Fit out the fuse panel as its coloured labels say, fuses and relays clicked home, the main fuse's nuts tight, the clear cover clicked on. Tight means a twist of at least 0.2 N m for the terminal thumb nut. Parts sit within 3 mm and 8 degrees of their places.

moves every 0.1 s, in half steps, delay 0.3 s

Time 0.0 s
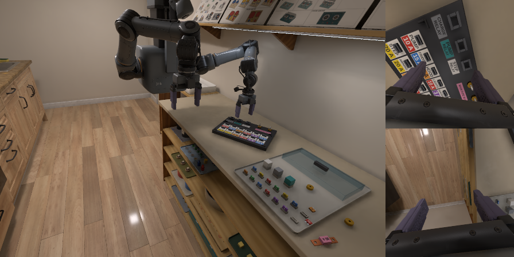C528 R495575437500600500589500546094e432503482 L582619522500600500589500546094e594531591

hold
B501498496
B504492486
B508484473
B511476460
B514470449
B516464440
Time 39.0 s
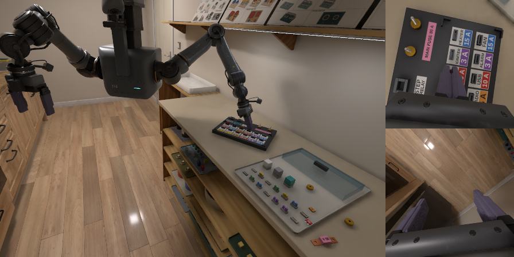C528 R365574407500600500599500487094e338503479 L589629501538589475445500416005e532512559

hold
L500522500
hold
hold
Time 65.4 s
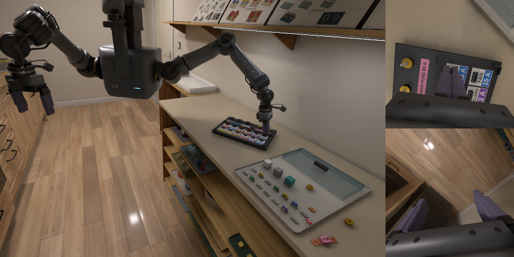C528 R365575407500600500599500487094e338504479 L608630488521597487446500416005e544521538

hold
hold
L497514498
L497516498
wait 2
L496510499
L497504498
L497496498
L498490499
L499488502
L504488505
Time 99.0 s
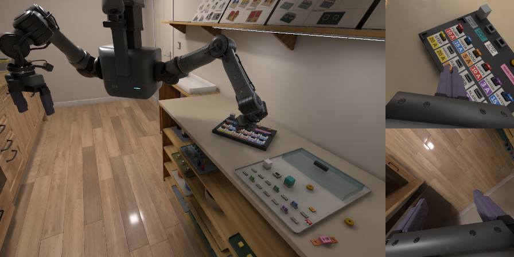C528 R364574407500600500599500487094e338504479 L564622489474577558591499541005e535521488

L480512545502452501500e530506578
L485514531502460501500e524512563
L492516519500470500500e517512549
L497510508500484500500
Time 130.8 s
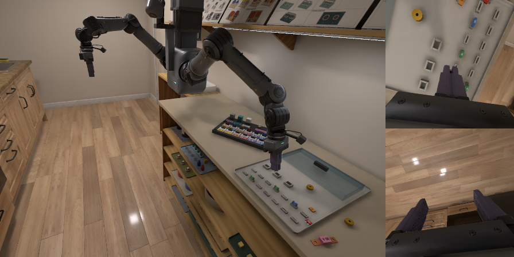C528 R347575550500600500541500409094e395504610 L588623410515597480422500438005e521513454

L503502627502484501500
L503502627502486501500e499490509
L503504627502486501500
L506506627500484500500
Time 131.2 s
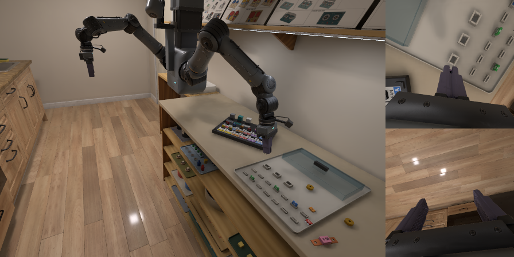C528 R347575550500600500541500409094e395504610 L589623438517597483430500429005e519507458

L505508624500484500500
L503512610502486501500
L501516592502488501500
L501518567500490500500
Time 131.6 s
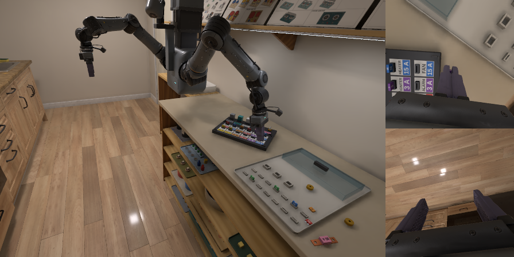C528 R347575550500600500541500409094e395504610 L590624466519597484439499421005e523506460

L501518547501492498500
L501512523
L501504506
hold
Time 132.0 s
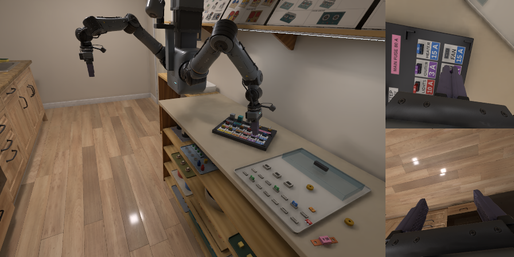C528 R347575550500600500541500409094e395504610 L590627481520597486445500416005e530509460

L500500500
hold
L500504500
L500510500
L500512500
L500512500
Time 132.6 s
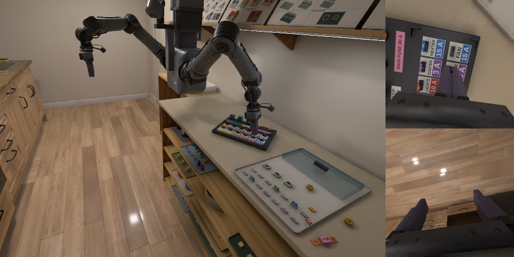C528 R347575550500600500541500409094e395504610 L590628482521597487445500416005e531510460

L500514500
L500516500
L499520502
L499524502
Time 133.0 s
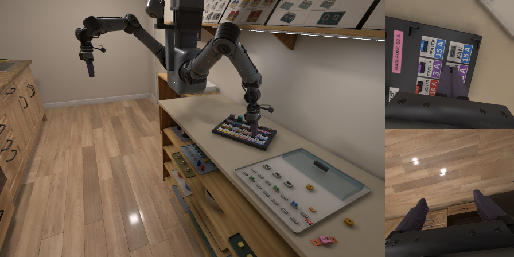C528 R347574550500600500541500409094e395504610 L590630482521597487445500416005e533511459

hold
hold
hold
L500508500
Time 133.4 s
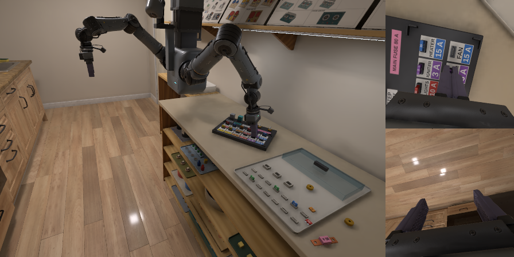C528 R347575549500600500541500409094e395504610 L590632482521597487445500416005e534512459

L500502500500500500518
L500500500
hold
hold
hold
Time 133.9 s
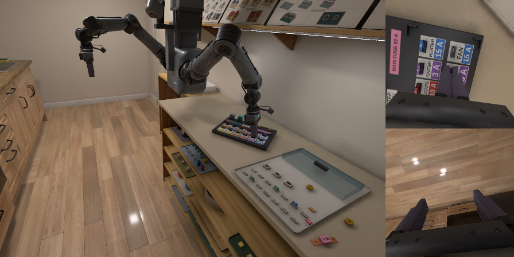C528 R347575550500600500541500409094e395504610 L590632482520597487446500416005e533512459

hold
L500498500
L500486500
L501472496
L502468472500504500500
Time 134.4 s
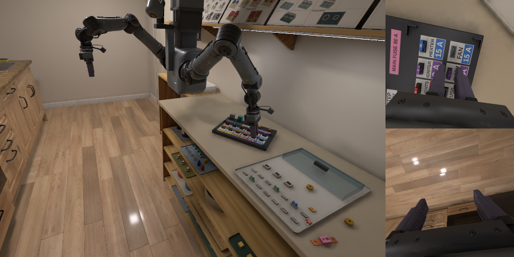C528 R347574550500600500541500409094e395504610 L590632482520597487446500416023e533512459

L503472443500506500500
L506478416500510500500
L507484397500512500500
L508490385500514500500
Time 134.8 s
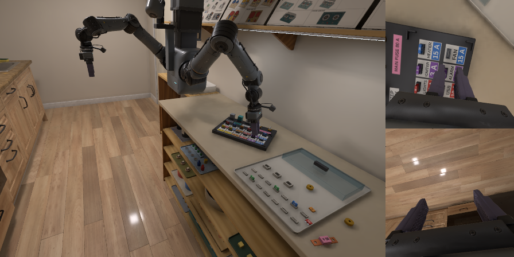C528 R347575550500600500541500409094e395504610 L591625476520597486443500417023e527507460

L509492381500516500500
L509494381500516500500
L509496381500516500500
L509500381500516500500e509522484
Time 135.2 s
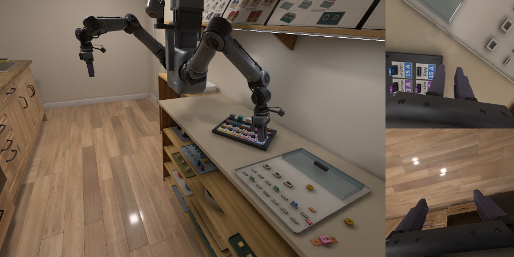C528 R347574550500600500541500409094e395504610 L592623452519597484435500424023e522507459

L508502378499516502500e514528480
L509502381498516499500
L509504381498516499500
L509506381500516500500
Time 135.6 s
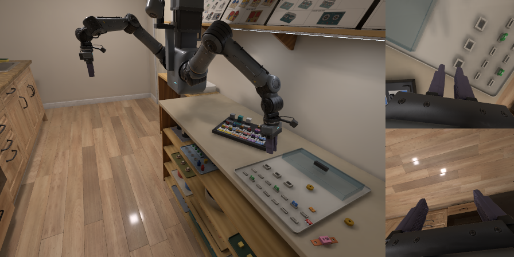C528 R347574550500600500541500409094e395504610 L594622425516597483426500432023e523511456

L509508381500518500500
L509512381497518500500
L507516383497516500500
L507520397498514499500
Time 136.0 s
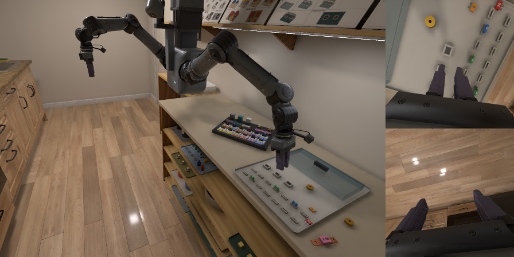C528 R347575550500600500541500409094e395504610 L596624398514597481418500442023e531520452

L507522414498512499500
L506526440498510499500
L504526463498508499500
L503518482
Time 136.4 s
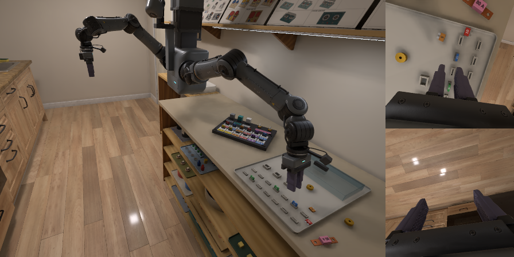C528 R347574550500600500541500409094e395504610 L597627376511597479413500452023e541537449

L502508494500502500500
hold
hold
L502512501498496499500
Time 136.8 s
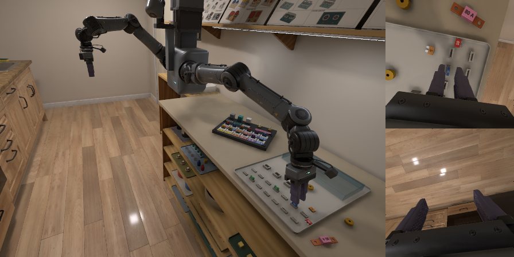C528 R347574550500600500541500409094e395504610 L598631371511597479411500455023e545545449

L502524501498494499500
L502528501500496500500
L500522500
L500512500
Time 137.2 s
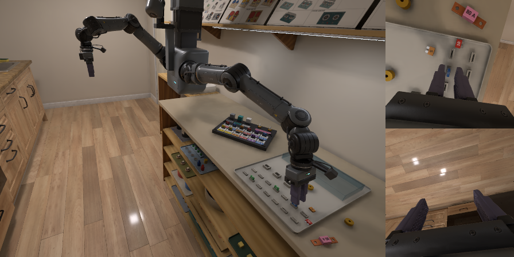C528 R347575550500600500541500409094e395504610 L598634371512597479412500453023e544546449

hold
L501500498
L500500500500500500478
hold
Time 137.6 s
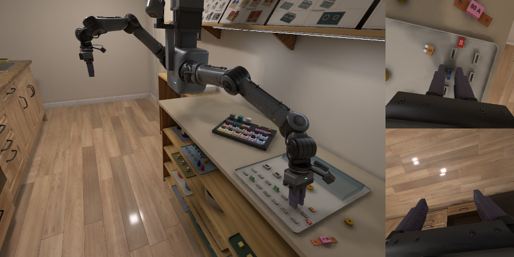C528 R347575550500600500541500409094e395504610 L598637371512597479412500452023e545548449

hold
hold
hold
hold
hold
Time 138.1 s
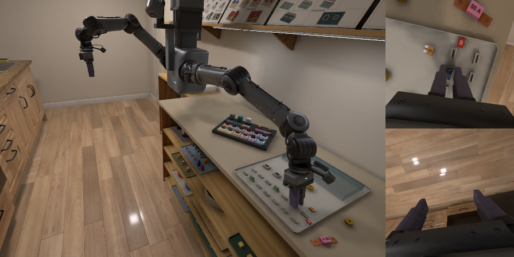C528 R347575550500600500541500409094e395504610 L598637371512597479412500452005e545548449

hold
L501486498
L502470504
L501458526500496500500
L502458553500492500500
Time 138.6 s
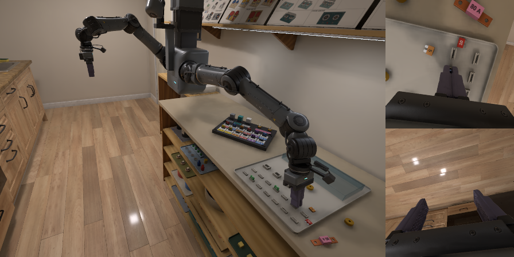C528 R347575550500600500541500409094e395504610 L598636371512597479412500452005e545547449

L500464583502490501500e457418506
L500472608502488501500e451418510
L499478622502486501500e452424515
L500484628502484501500e458436517
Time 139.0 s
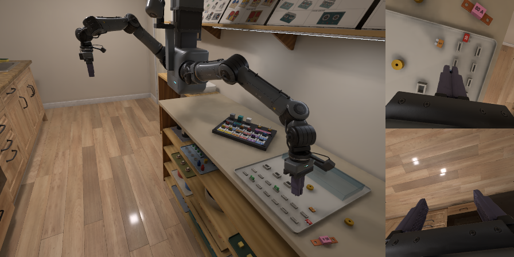C528 R347575549500600500541500409094e395504610 L599627382513597479414500448005e538533450

L503490630502482501500e466448517
L503492630502482501500e474456519
L502496632502482501500e481466516
L504498633500482500500e488474514
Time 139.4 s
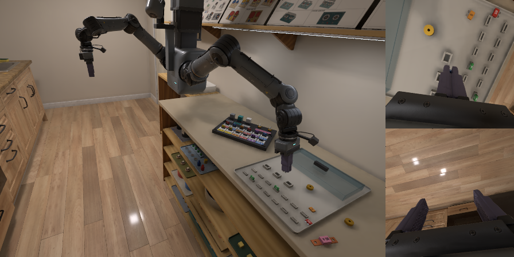C528 R347574550500600500541500409094e395504610 L599623409515597480421500438005e529518453

L505500631500482500500
L503504630502482501500
L502506629502482501500
L503508627502484501500
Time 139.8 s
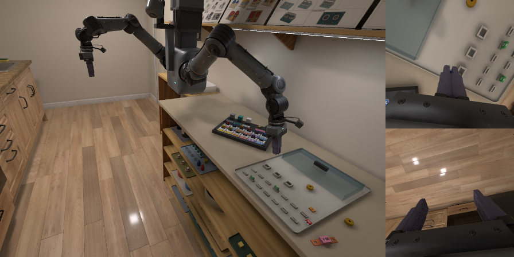C528 R347574550500600500541500409094e395504610 L599622438518597482430500428005e525511456

L502512614500486500500
L500516596500486500500
L500520569502488501500
L502520546502492501500
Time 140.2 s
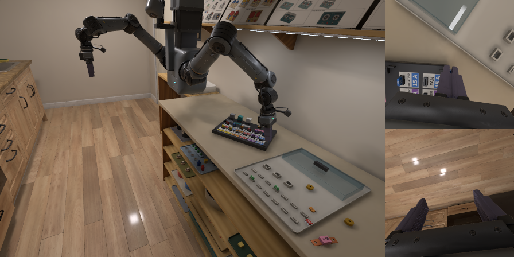C528 R347575550500600500541500409094e395504610 L600624465520597484440499420005e530510459

L501512523
L500504507501498498500
hold
L500500500500500500500
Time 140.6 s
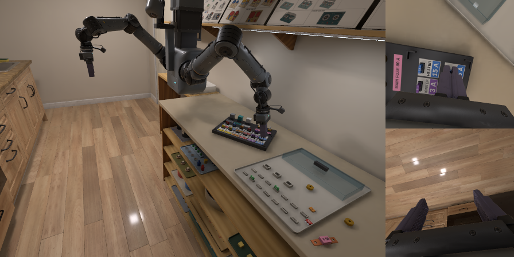C528 R347575550500600500541500409094e395504610 L600628476520597486445499417005e535513459

L500500500
hold
L500504497
L500510500
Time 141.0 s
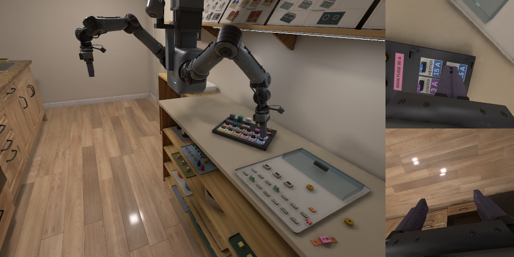C528 R347575550500600500541500409094e395504610 L600628476520597487445500416005e534513459

L500512500
L500512500
L500514500
L499516502
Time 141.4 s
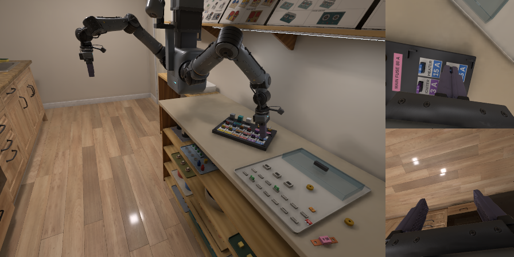C528 R347575550500600500541500409094e395504610 L600630476520597486445500416005e535514458

L499520502
L499524502
L500524500
hold
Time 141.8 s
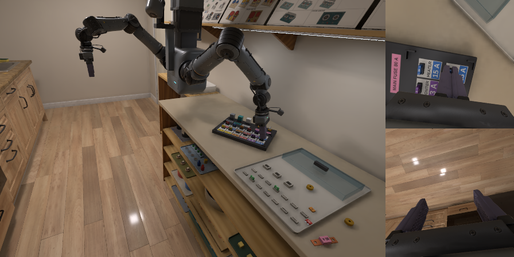C528 R347575549500600500541500409094e395504610 L600631476521597486445500416005e536515458

hold
L500508500
L500502500500500500518
L500500500
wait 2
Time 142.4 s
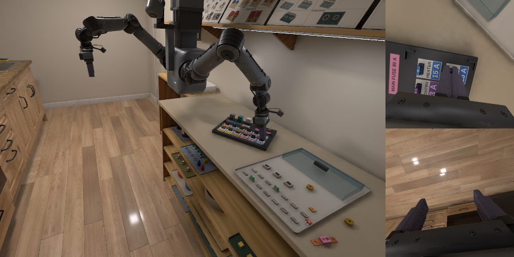C528 R347575550500600500541500409094e395504610 L600632476520597486445500416005e536515458

hold
hold
L500498500
L500486500
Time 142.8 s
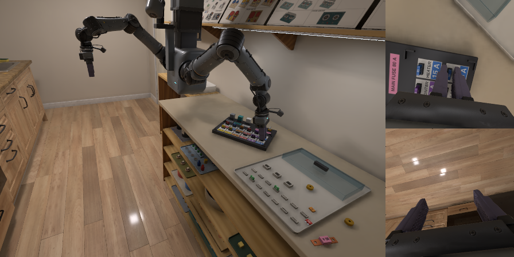C528 R347574550500600500541500409094e395504610 L600632476520597486445500416023e536515458

L501472496500500500509
L505462476497504498500
L508462451496510495500
L511466422495512494500e465488495
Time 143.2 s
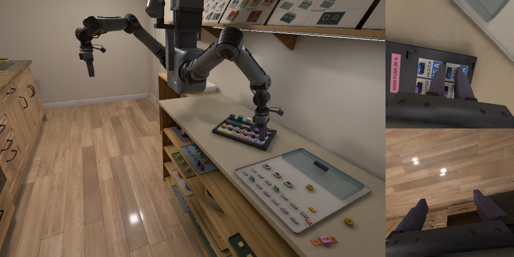C528 R347574550500600500541500409094e395504610 L600628475521597486445500416023e535513459

L513476399493514493500e469494492
L515484386493518490500
L516488381491522489500
L517490380488522489500
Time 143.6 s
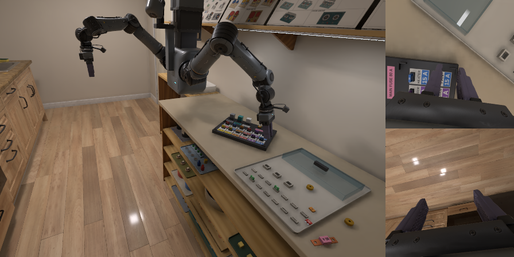C528 R347575550500600500541500409094e395504610 L602621459523595481438499421032e528510458

L517494380488522489500
L514498380488522489500
L514502380487520491500
L515506378487520491500
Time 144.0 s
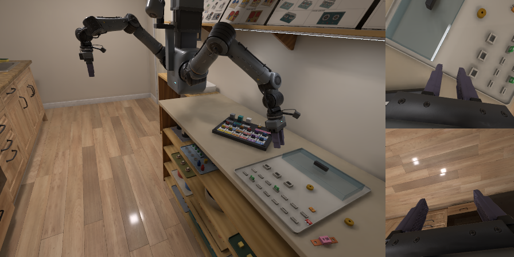C528 R347574550500600500541500409094e395504610 L606619433527591469426500433032e527511457

L514506380487522491500
L514510380487522491500e526546481
L516516381486522492500e527556480
L515522383486522492500
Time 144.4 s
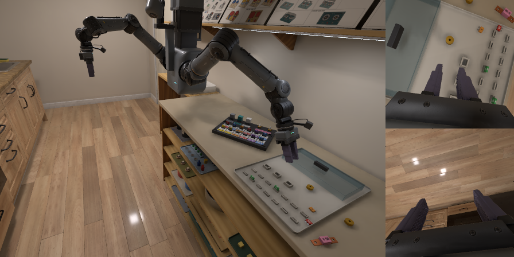C528 R347574550500600500541500409094e395504610 L609620406527586457416499446032e531517454

L512528386486522492500
L511534402487520494500
L510540424488516496500
L506542450490514497500
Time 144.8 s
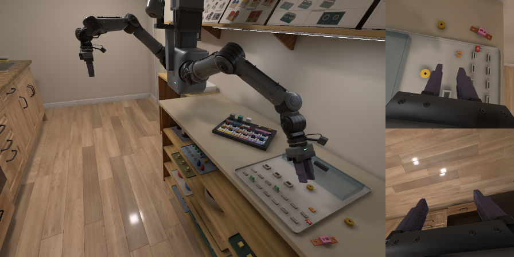C528 R347574550500600500541500409094e395504610 L612624380524580445408500460032e538531450

L501540474492510497500
L500524490494506498500
hold
hold
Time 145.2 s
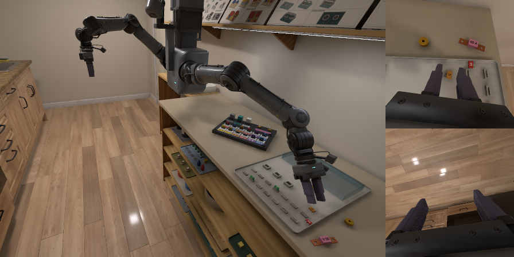C528 R347575550500600500541500409094e395504610 L613632368519575437405499470032e544546448

hold
hold
hold
L502512501501500498500
L502524501
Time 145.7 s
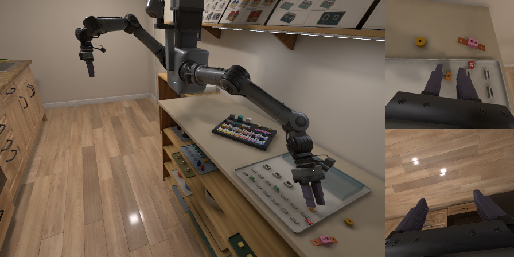C528 R347575550500600500541500409094e395504610 L613633367519574436404499471032e544547448

L499528502
L499520502
L500508500
L500504500
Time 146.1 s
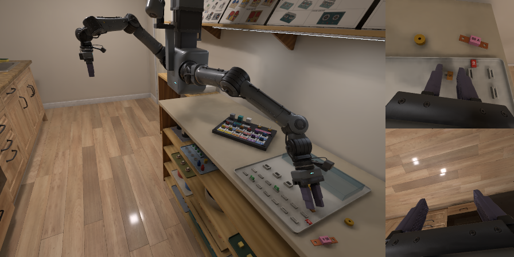C528 R347575550500600500541500409094e395504610 L613637368519574436404500471032e544550448

L500504500500500500469
hold
hold
hold
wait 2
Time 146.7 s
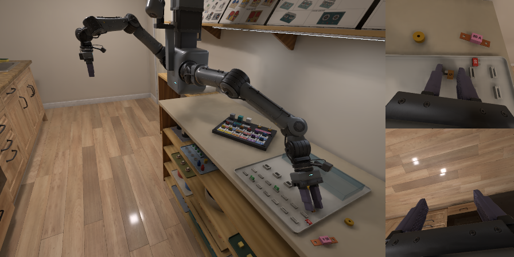C528 R347575550500600500541500409094e395504610 L613638368519574436404500471032e544551448

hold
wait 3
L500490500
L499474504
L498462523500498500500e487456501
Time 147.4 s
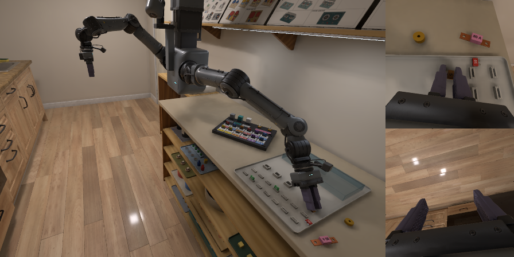C528 R347575550500600500541500409094e395504610 L613638368519574436404500471018e544551448

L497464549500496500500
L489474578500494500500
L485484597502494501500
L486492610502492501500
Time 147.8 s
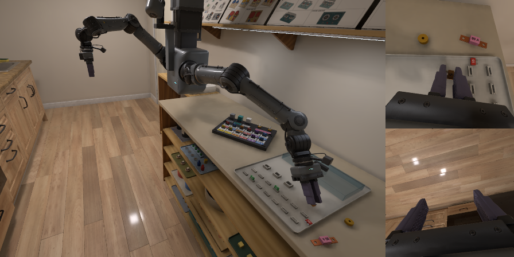C528 R347574549500600500541500409094e395504610 L613631373521574436405500470018e542542448

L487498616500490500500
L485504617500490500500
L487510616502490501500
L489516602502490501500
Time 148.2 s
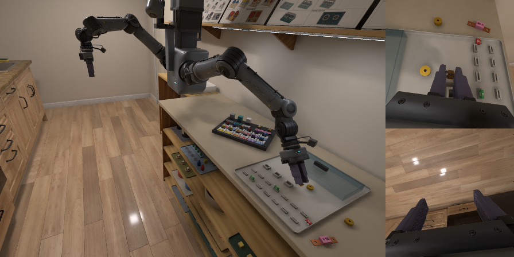C528 R347575550500600500541500409094e395504610 L610629397525574437407500464018e537528451

L491520585500492500500
L494526560500494500500
L497530535500494500500
L498528516
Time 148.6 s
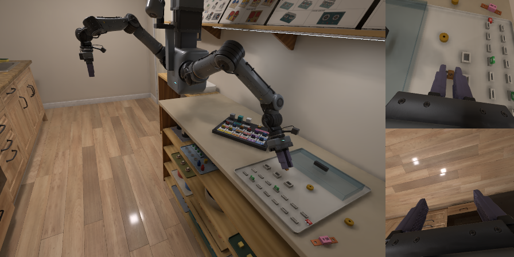C528 R347575550500600500541500409094e395504610 L607632419529574439410500457018e536526452

L499522504
L500512500
hold
hold
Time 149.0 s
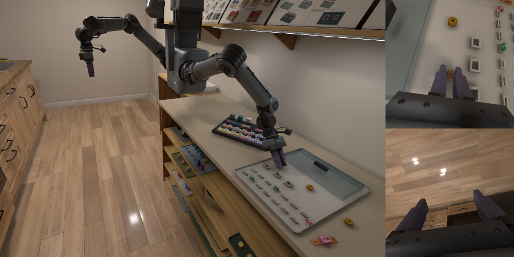C528 R347575550500600500541500409094e395504610 L606638424530574440411500455018e538529451

hold
hold
L500500500500500500513
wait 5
L500494500
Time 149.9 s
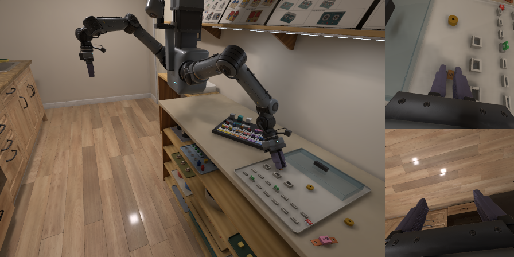C528 R347575550500600500541500409094e395504610 L606638424531574440411500455021e538529451

L502480501
L503476500500494500500
L503482500498484499500
L503490500494474498500
